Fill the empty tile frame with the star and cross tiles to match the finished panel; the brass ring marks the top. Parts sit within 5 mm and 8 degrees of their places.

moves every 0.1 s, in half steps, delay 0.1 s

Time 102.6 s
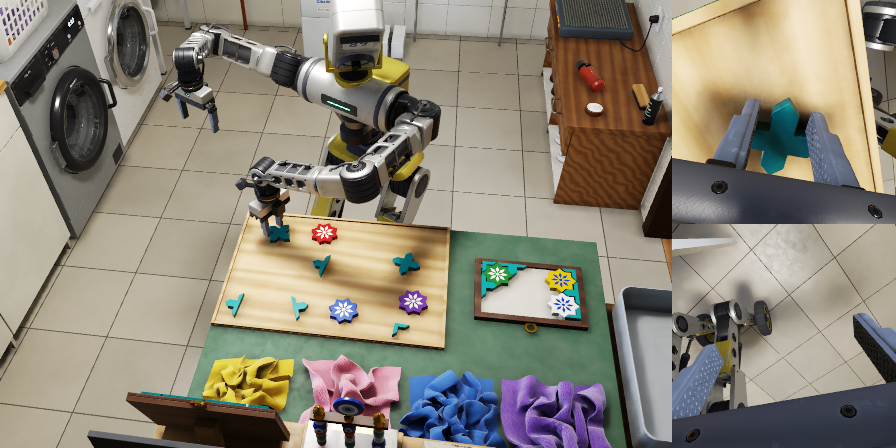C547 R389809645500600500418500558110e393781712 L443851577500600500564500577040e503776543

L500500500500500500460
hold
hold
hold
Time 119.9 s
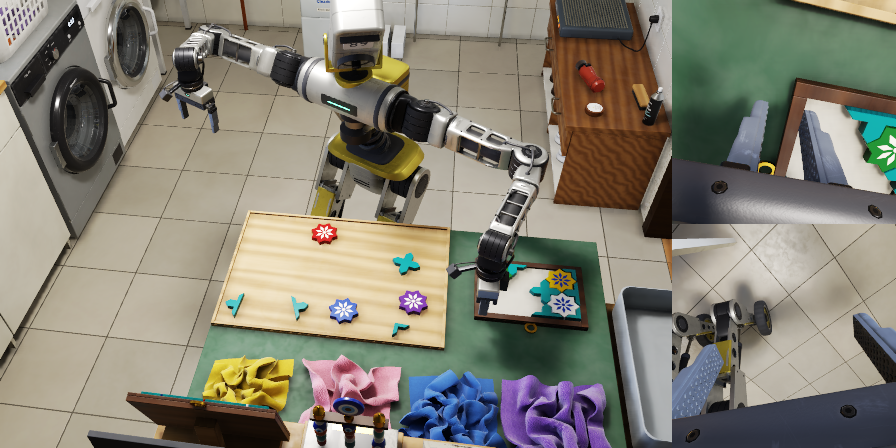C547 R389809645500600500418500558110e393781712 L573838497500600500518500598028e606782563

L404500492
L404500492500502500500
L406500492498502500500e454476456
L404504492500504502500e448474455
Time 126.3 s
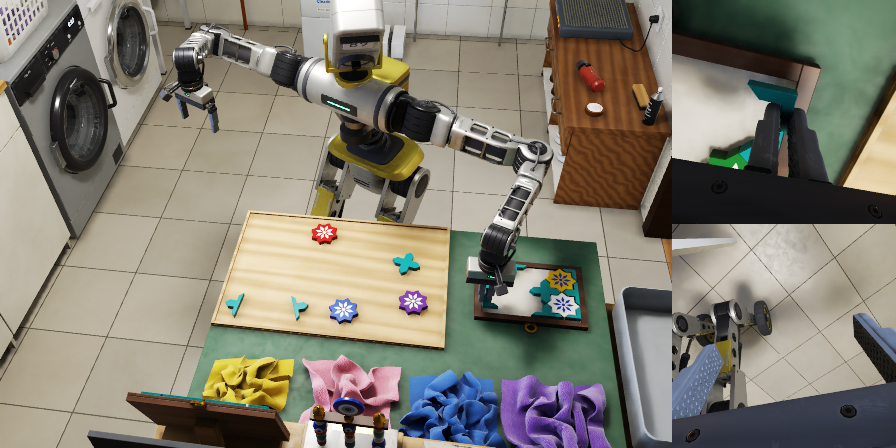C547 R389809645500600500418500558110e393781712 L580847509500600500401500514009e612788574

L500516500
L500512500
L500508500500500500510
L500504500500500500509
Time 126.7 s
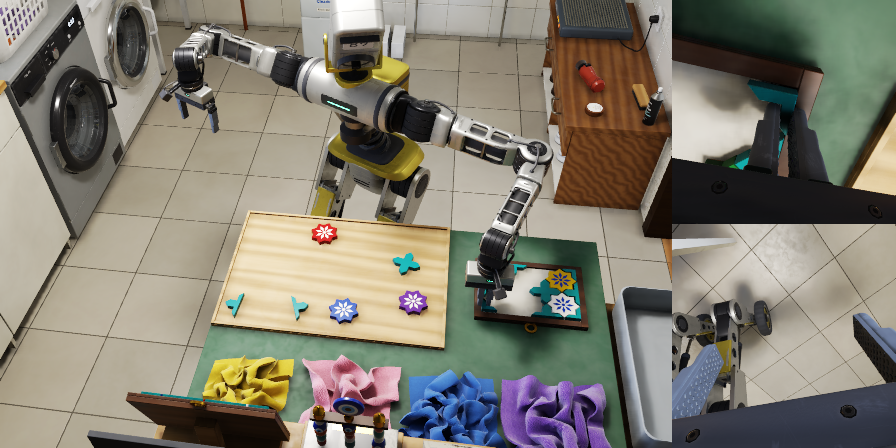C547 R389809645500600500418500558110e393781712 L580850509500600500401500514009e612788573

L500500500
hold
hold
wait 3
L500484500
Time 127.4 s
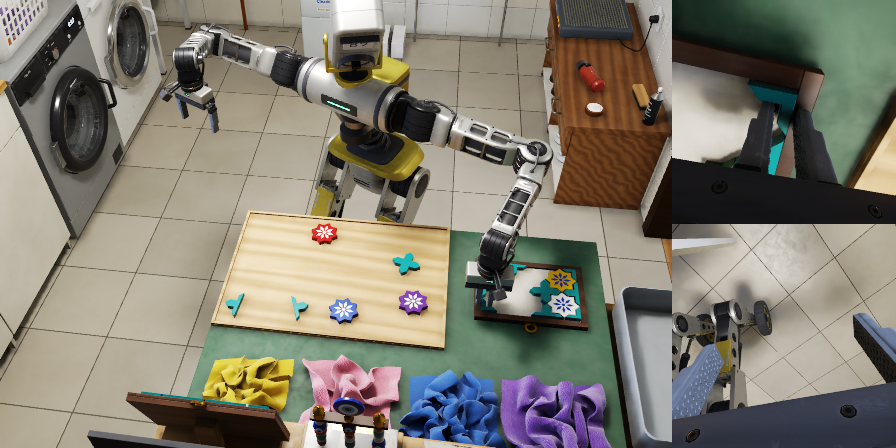C547 R389809645500600500418500558110e393781712 L580851509500600500401500514018e612788573

L498470500
L490464501500506500500
L478464500500512500540
L458468498500520500540
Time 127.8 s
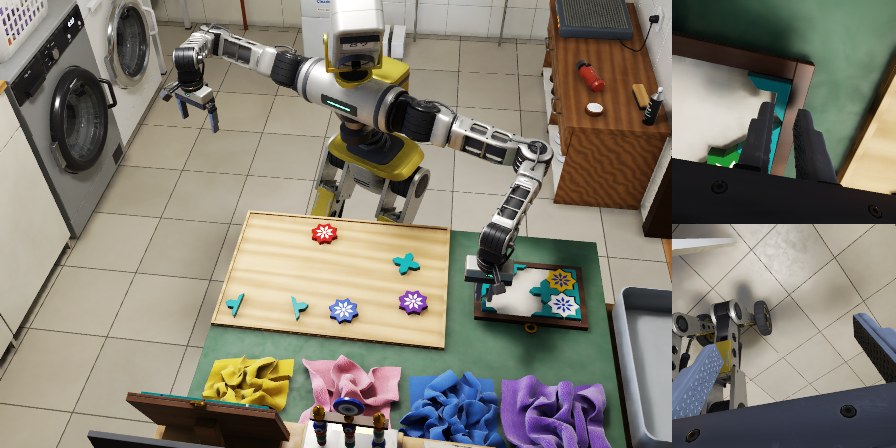C547 R389809645500600500418500558110e393781712 L578844509500600500401500517021e612788573

L438474499500526500537
L420480499500526500500
L410484498500526500500
L406492500500528500500
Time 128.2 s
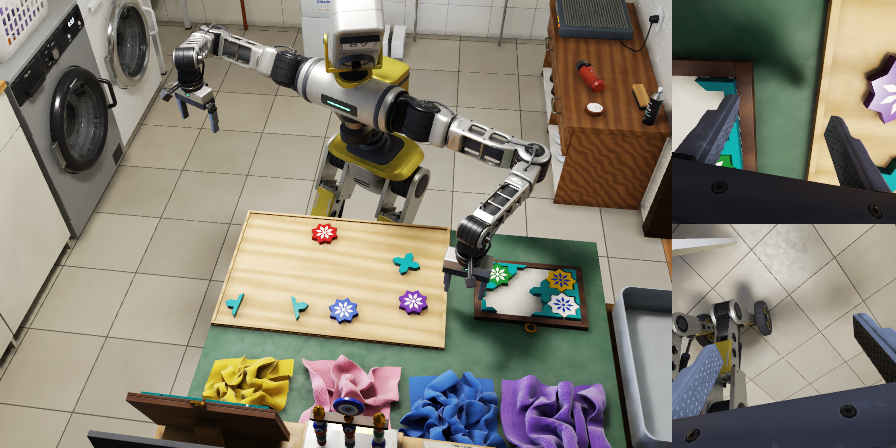C547 R389809645500600500418500558110e393781712 L566839509500600500406500533073e609785567

L404498500500528500500
L404500500500526500500
L406500498500526500500e446468445
L406500498500528500500e442464447
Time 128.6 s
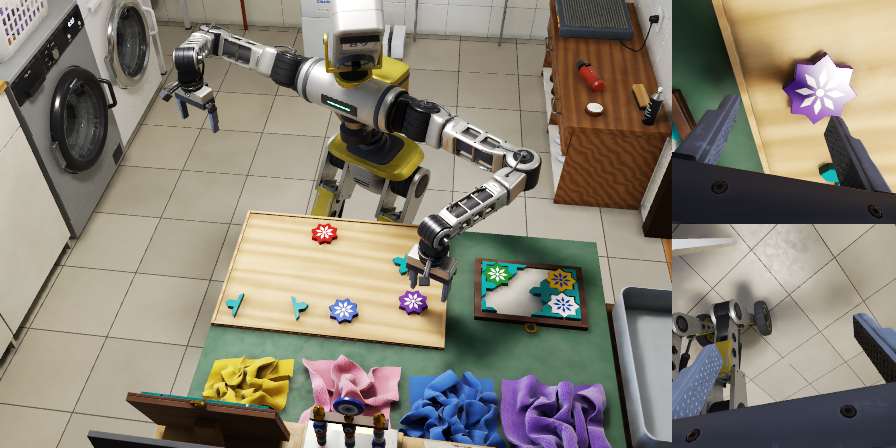C547 R389809645500600500418500558110e393781712 L542838509501600500416501554073e600779555

L406498498500528502500
L404500500500526502500
L404500498500526500500
L406506498500528500500
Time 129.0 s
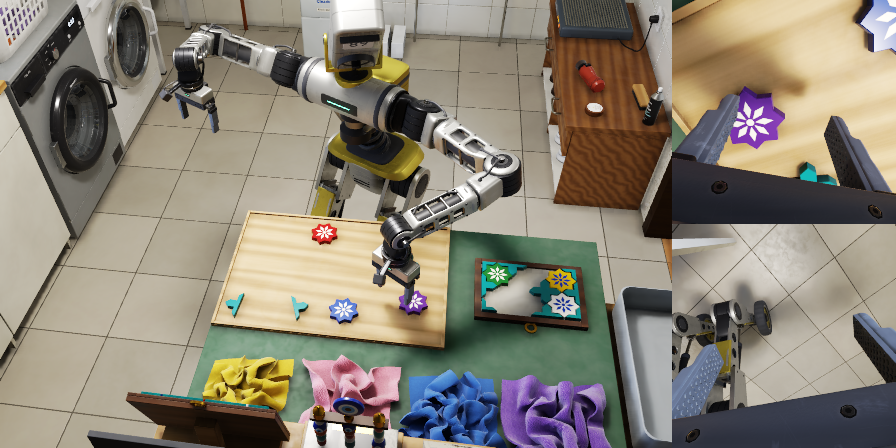C547 R389809645500600500418500558110e393781712 L521838509500600500429500571073e586772543

L408510500500528502500
L420514499500526502500e426492472
L434514498500526500500e439490481
L456512498500520500500
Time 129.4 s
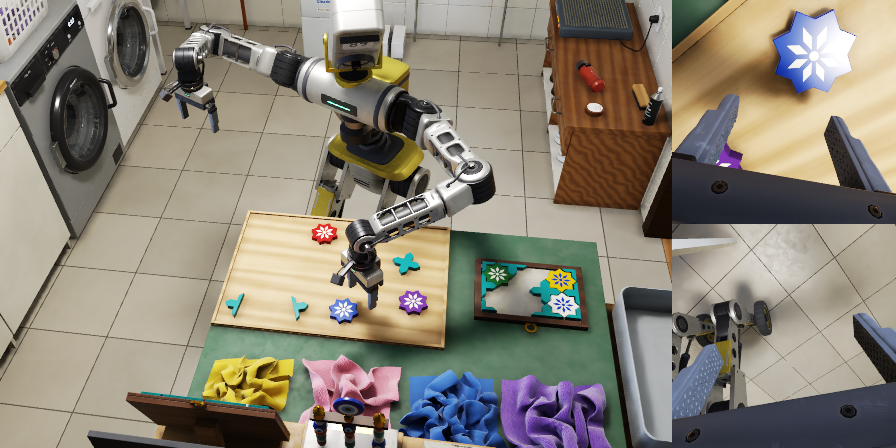C547 R389809645500600500418500558110e393781712 L504840509500600500443500582073e569770535

L474508500500514500500
L488504499
hold
hold
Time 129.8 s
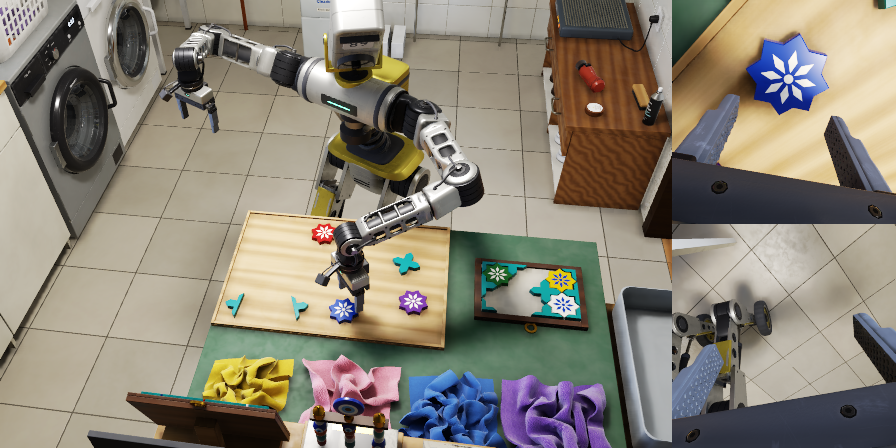C547 R389809645500600500418500558110e393781712 L497842508501600500453500588073e562770533

hold
L502516500
L502534498
L502538498
L500532500500502502500
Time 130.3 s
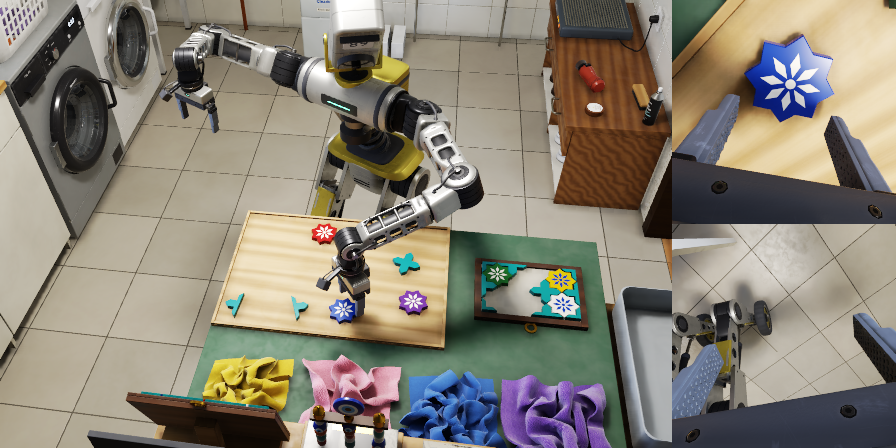C547 R389809645500600500418500558110e393781712 L497847508501600500453500588073e562771533

L500520500
L502512500
hold
L500502500
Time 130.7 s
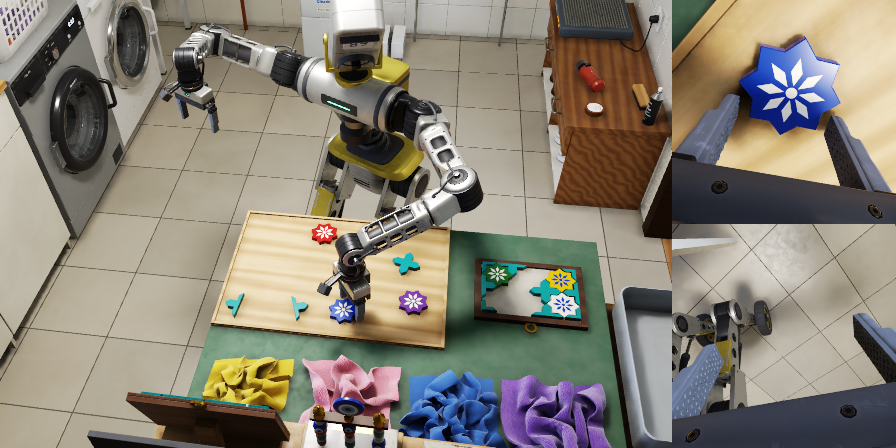C547 R389809645500600500418500558110e393781712 L497851508500600500454500589073e561774533

L500500500500500500460
hold
hold
hold
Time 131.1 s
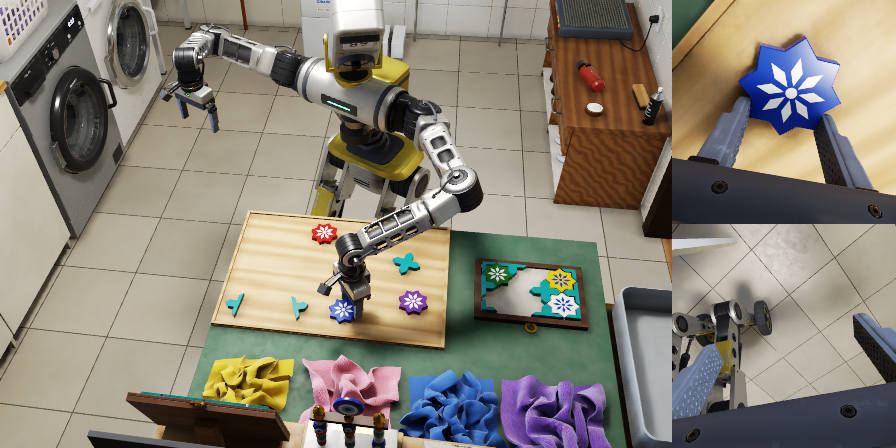C547 R389809645500600500418500558110e393781712 L497851508500600500454500589054e561774533

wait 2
L500484500
L502468500
L510462501500502500500
L524464502500506498500
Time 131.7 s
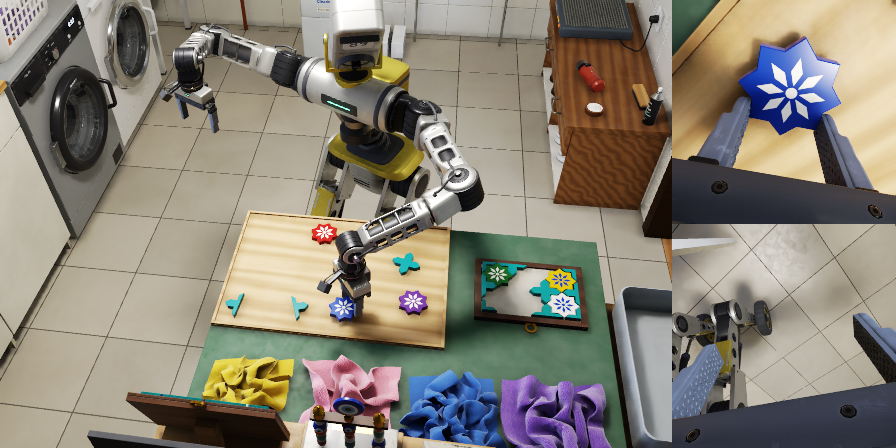C547 R389809645500600500418500558110e393781712 L497848508500600500454500589054e562772533

L542468502500512500500
L562474501500516500500
L582476501500516500500e574496530
L594480502500516500500
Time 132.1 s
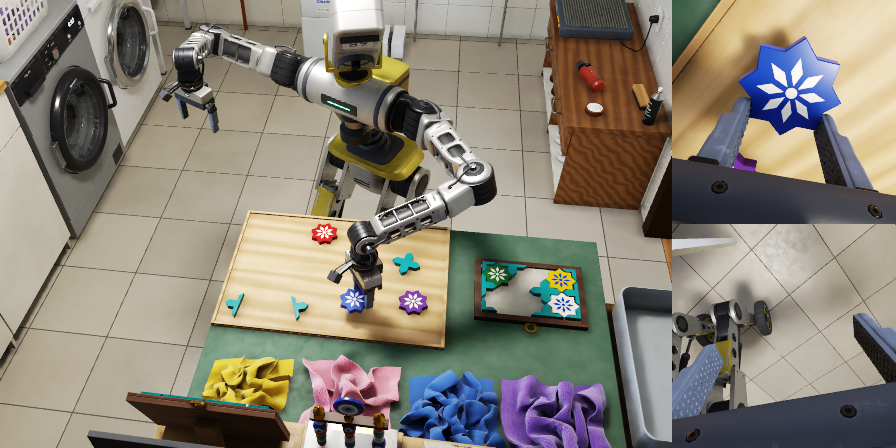C547 R389809645500600500418500558110e393781712 L504841509500600500460500591054e572771536

L600488504500516500500
L600496504500516500500
L598500504500516498500
L598500502500516498500
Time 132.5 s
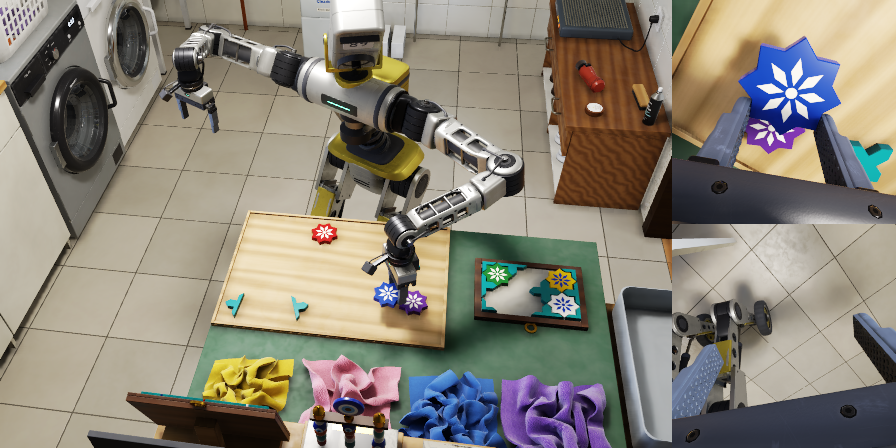C547 R389809645500600500418500558110e393781712 L525838509499600500471500596054e590774546

L600500502500516500500
L600500504500516500500
L598500504500516498500
L598498502500516498500
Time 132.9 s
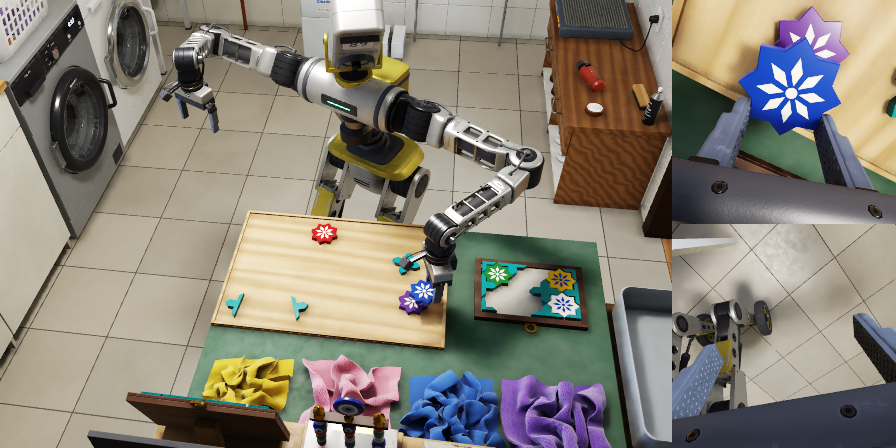C547 R389809645500600500418500558110e393781712 L550838510499600500485500599054e604781559

L598500502500516500500e532532555
L600502502500516500500e528534554
L598510502500518500500
L596518502500518498500
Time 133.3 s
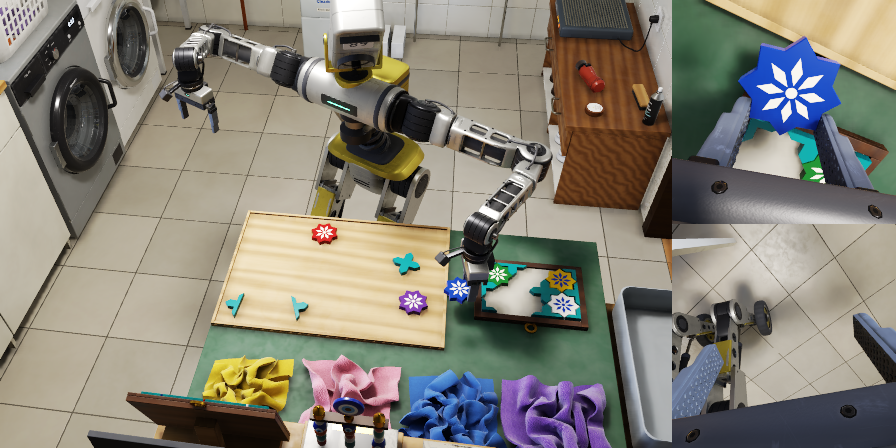C547 R389809645500600500418500558110e393781712 L572838511499600500497500600054e611788572

L584524503500516498500
L568524504500514500500
L546520502498512500500
L528514500498510498500
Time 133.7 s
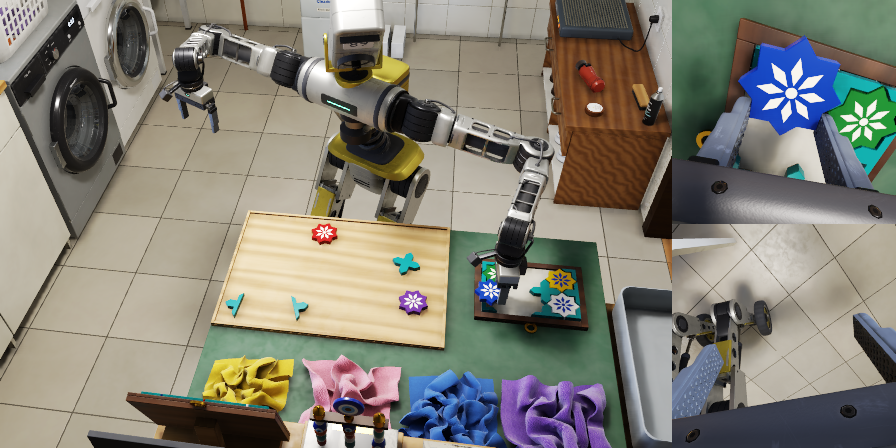C547 R389809645500600500418500558110e393781712 L591843511499600500510500600054e614791580

L512506499
hold
L500500500
hold
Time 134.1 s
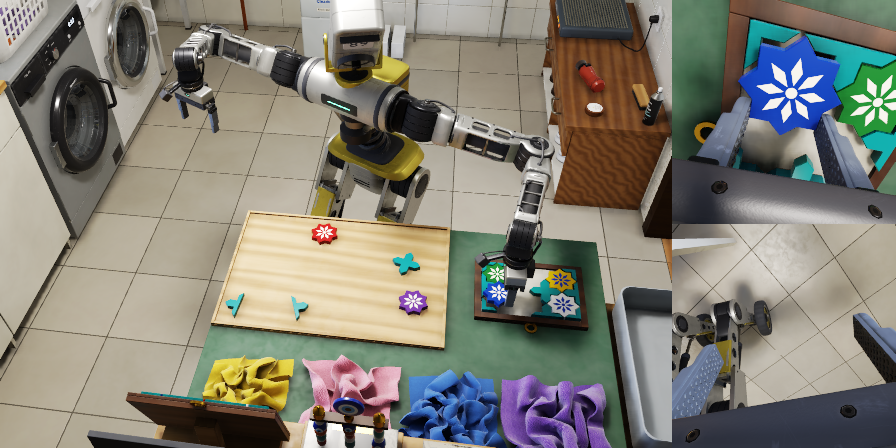C547 R389809645500600500418500558110e393781712 L595845511501600500514500599054e615791581

hold
L498502500
L498506500
L500512500e498508498
L500518500
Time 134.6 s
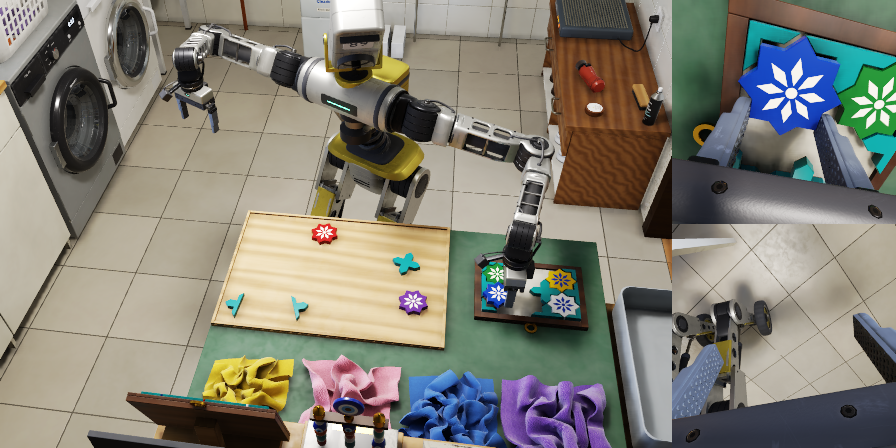C547 R389809645500600500418500558110e393781712 L595846511501600500514500599054e615791581

L500518500500500502500
L500516500
L500512500
L500508500500500500510
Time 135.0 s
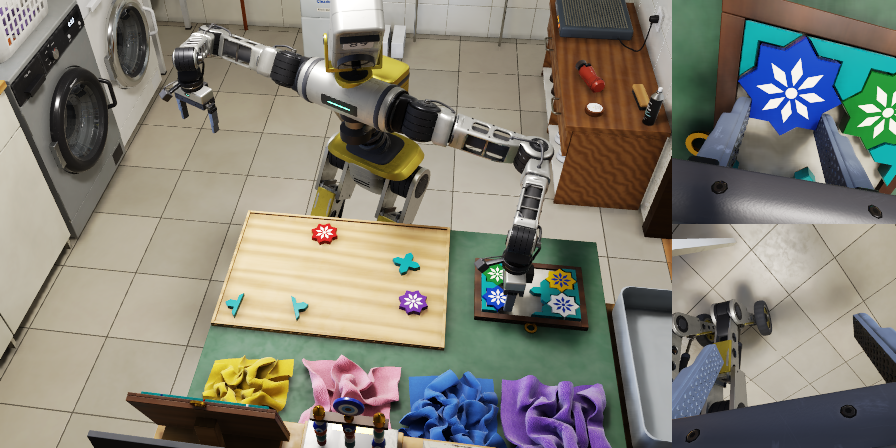C547 R389809645500600500418500558110e393781712 L595850511500600500514500599054e615792581

L500502500500500500509
L500500500
hold
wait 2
L500484500
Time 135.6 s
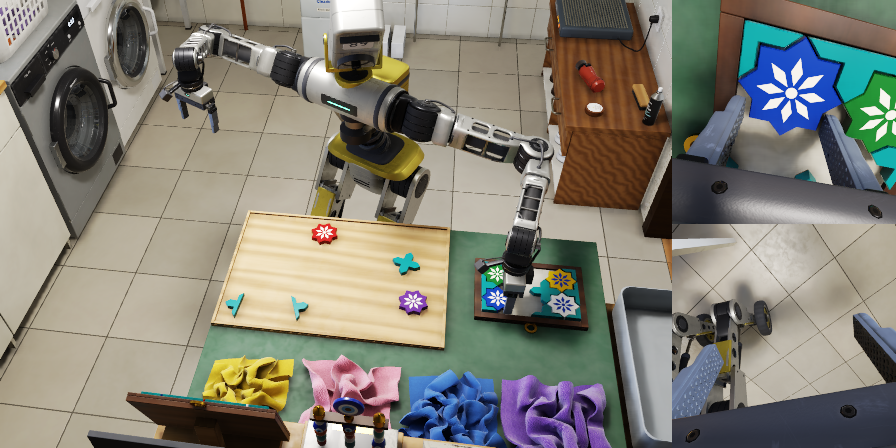C547 R389809645500600500418500558110e393781712 L595851511500600500514500599063e615792581

L498468502
L490464505500502500500
L481466510502504500477
L462470521502506500500
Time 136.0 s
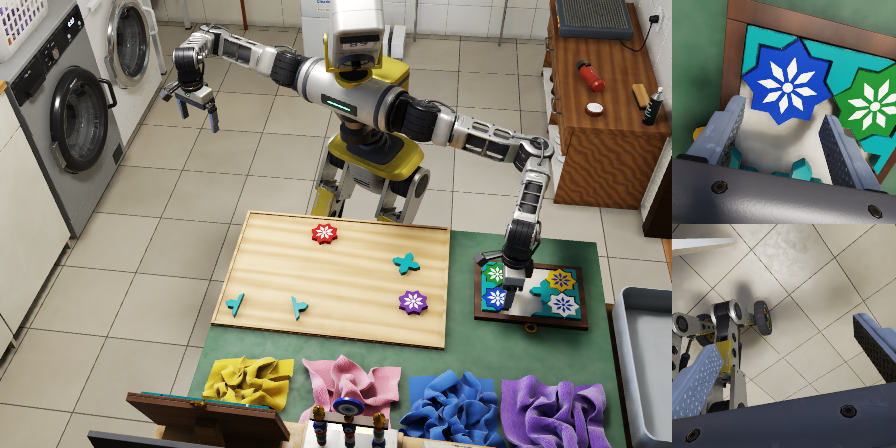C547 R389809645500600500418500558110e393781712 L593844512500600500515500599063e615791581

L443474531500508500500e501510508
L428478540500510500500
L418484543500510500500
L414492547500510500500
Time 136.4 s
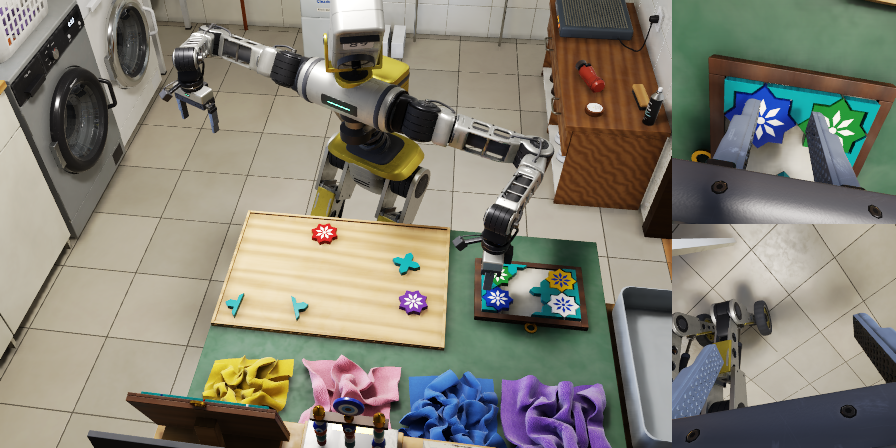C547 R389809645500600500418500558110e393781712 L580839520500600500522500598040e615792582

L414498547500508500500e495496486
L414500547502508500500e494494477
L412500547502510502500e489488467
L412506547502510502500e485486461
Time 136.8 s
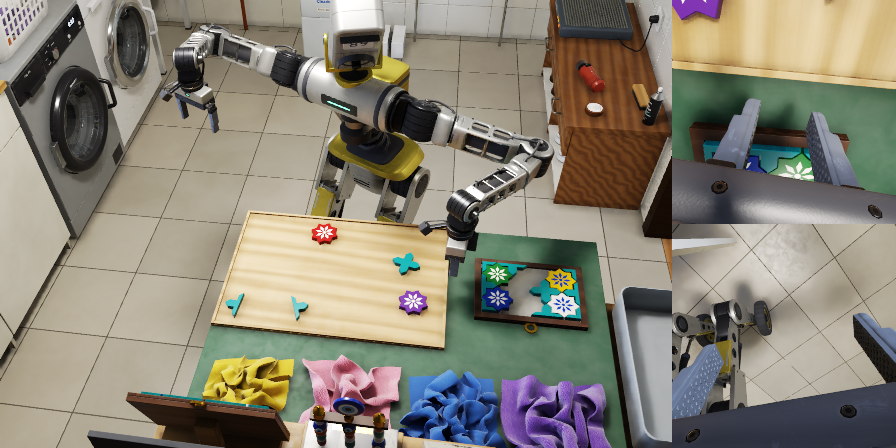C547 R389809645500600500418500558110e393781712 L561838530500600500528500596040e614791579

L416510547500510500500
L426514540500510500500
L441516533502508502500
L460512521502506502500
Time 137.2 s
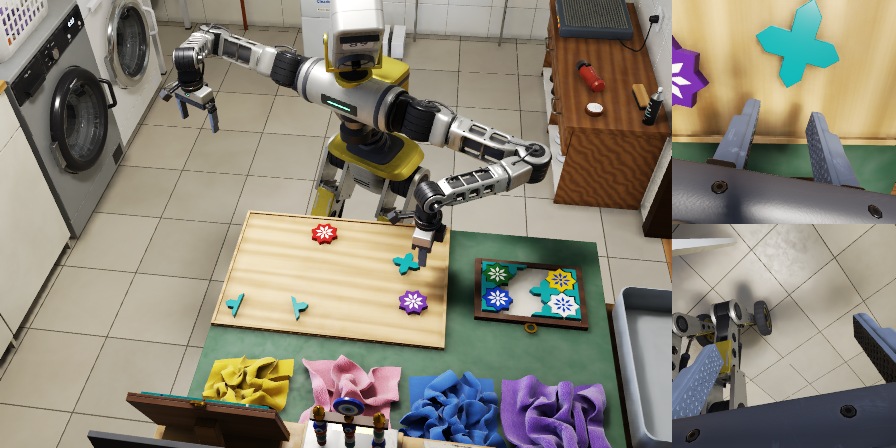C547 R389809645500600500418500558110e393781712 L543840540501600500536500593040e610786569

L475508512500506502500
L487504507
hold
hold
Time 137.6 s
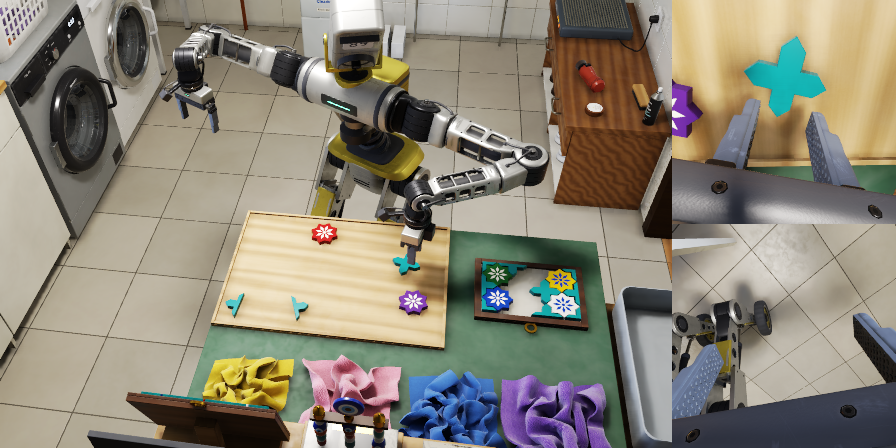C547 R389809645500600500418500558110e393781712 L538842542500600500539500592040e607784564

hold
hold
L502508494
L503518490500502498500
L502524494
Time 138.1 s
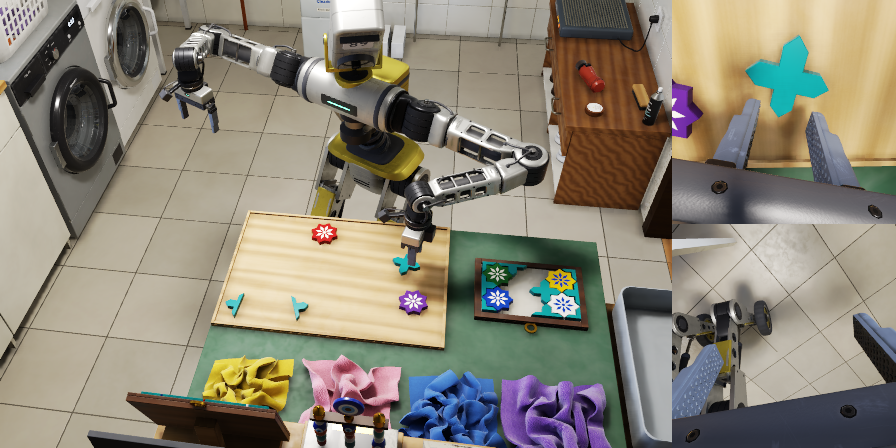C547 R389809645500600500418500558110e393781712 L539843541500600500538500592040e607784564

L500528498500500500500
L500528500
L500524500
L500518500
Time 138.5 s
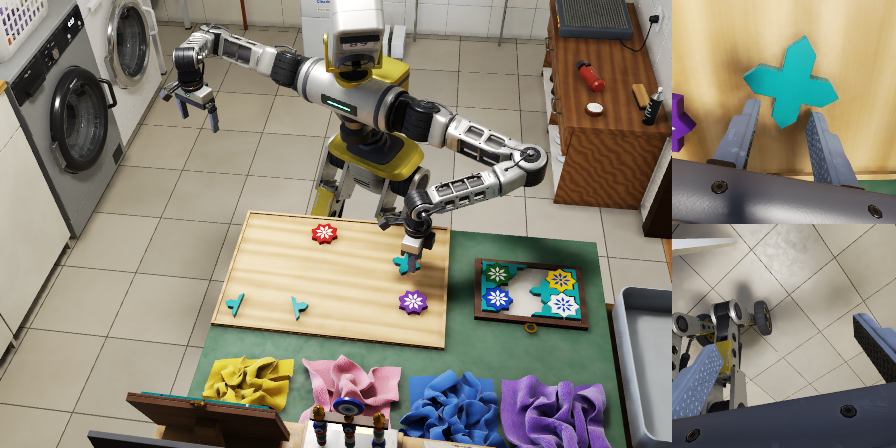C547 R389809645500600500418500558110e393781712 L539849541500600500539500592040e607783563

L500510500
hold
hold
L500500500500500500460
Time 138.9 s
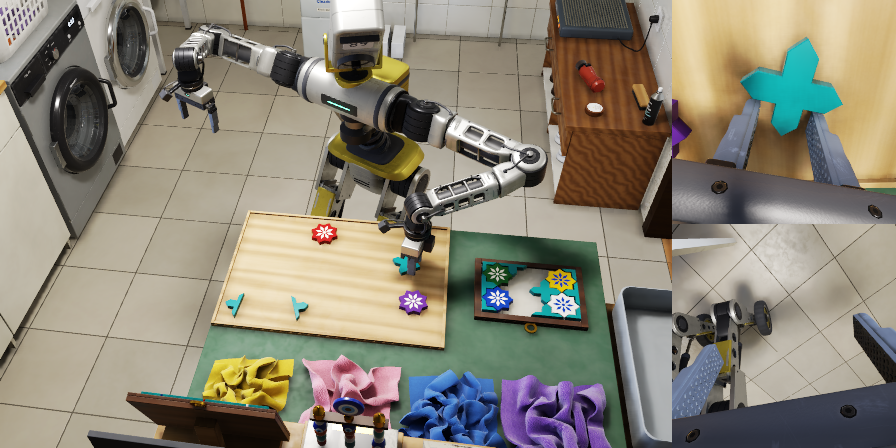C547 R389809645500600500418500558110e393781712 L539851541500600500539500592040e606783563

hold
hold
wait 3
L500484500
L502470500
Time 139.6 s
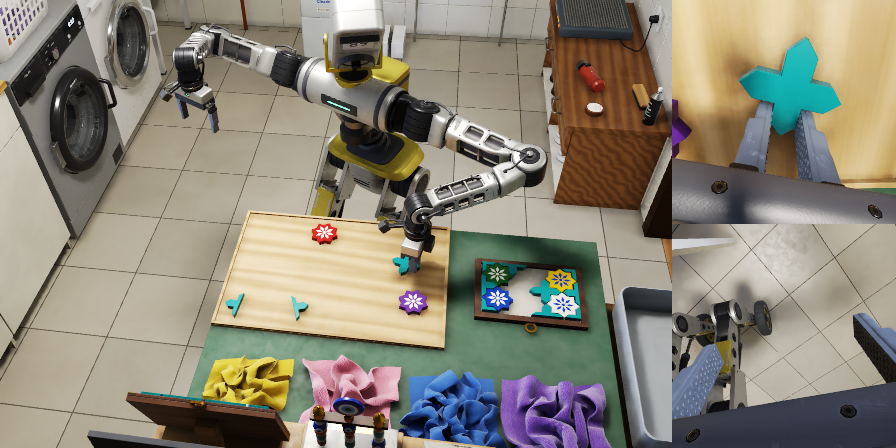C547 R389809645500600500418500558110e393781712 L539851541500600500539500592021e606783563

L508464499500498500500
L521464494500496500500
L539468487500494500500e523522540
L558474481500492500500
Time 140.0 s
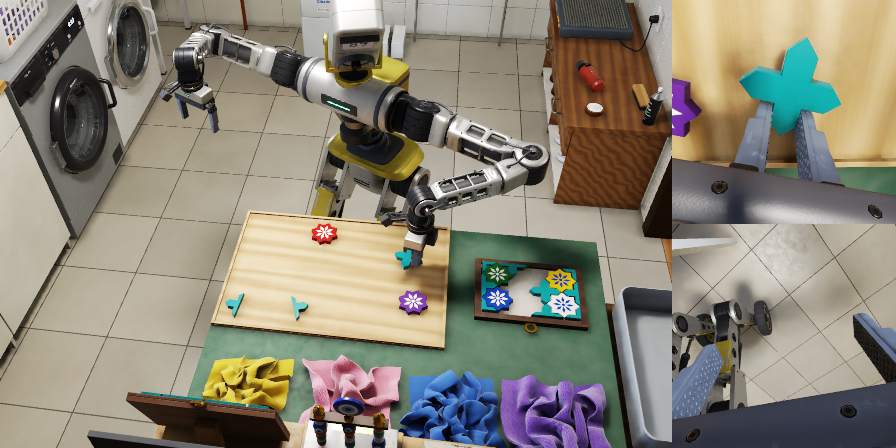C547 R389809645500600500418500558110e393781712 L541844540500600500538500593021e608784566

L572478476500492500500
L585480473500492500500
L589488473500492500500e515530555
L589496473500492498500
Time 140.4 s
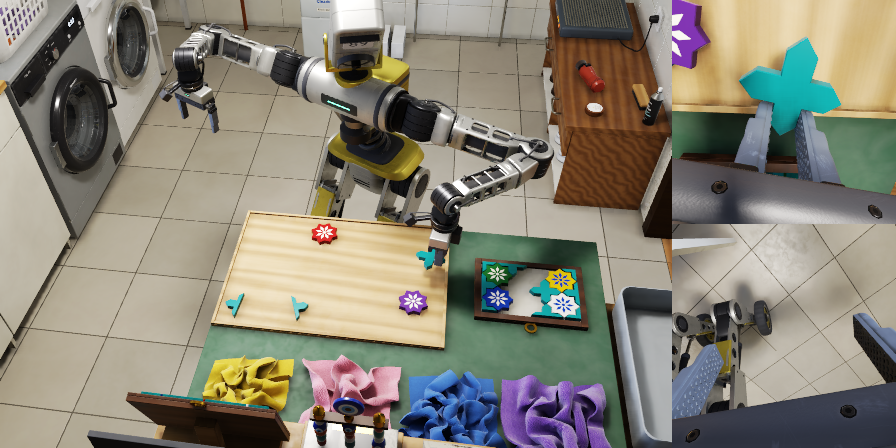C547 R389809645500600500418500558110e393781712 L557838535499600500532500595021e614790579

L589500471500492498500
L589500471500492498500
L587500471498492500500e506510529
L587502471498490500500e502510520
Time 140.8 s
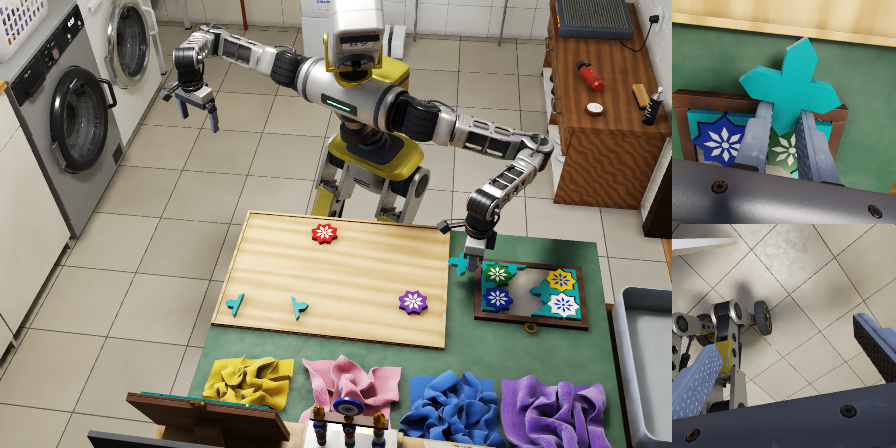C547 R389809645500600500418500558110e393781712 L576838529500600501526499597021e616794588

L589510471500490498500e501508512
L587518473500492498500
L574524476500492500500
L560524481498492500500
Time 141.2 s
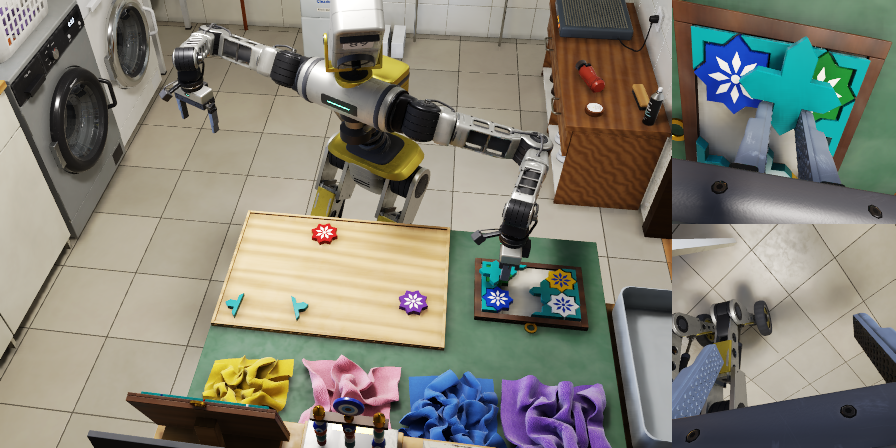C547 R389809645500600500418500558110e393781712 L596840523500600501519499598021e617795591

L541520487498494498500
L525514492500496498500
L510506495500498500500
hold
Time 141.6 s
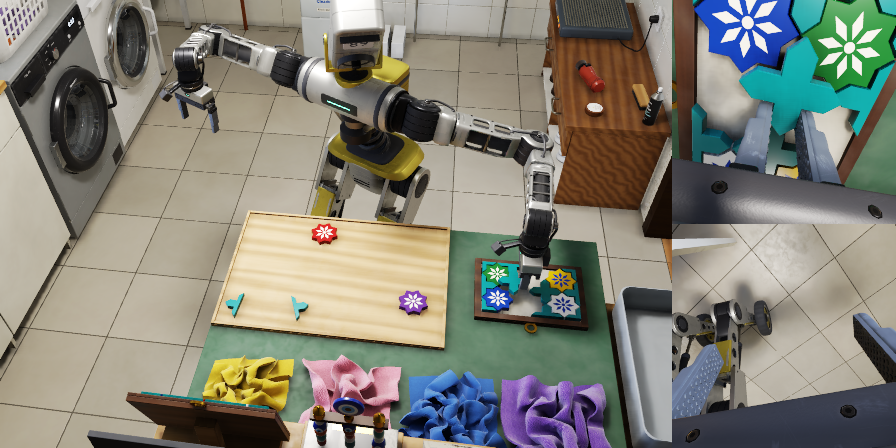C547 R389809645500600500418500558110e393781712 L605844520500600500515500599021e617795591

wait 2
L500500500
hold
L500504500
L500508500500498500500
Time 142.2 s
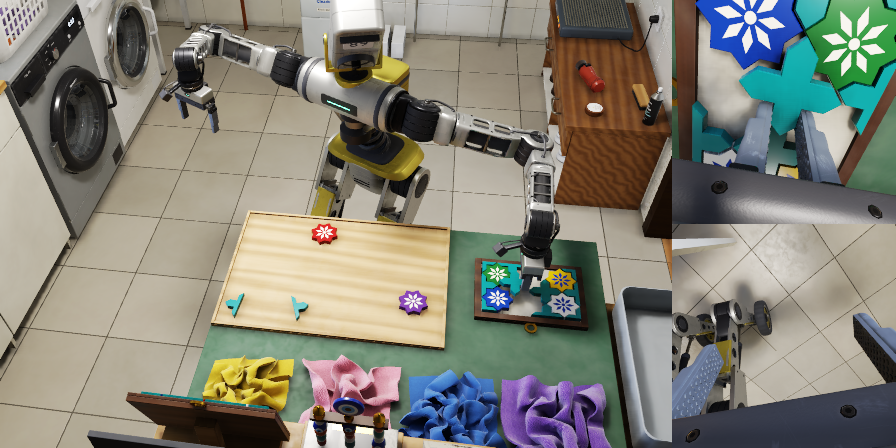C547 R389809645500600500418500558110e393781712 L606845520500600500514500599021e617795591

L500512500
L500516500e498508498
L500520500
L500518500
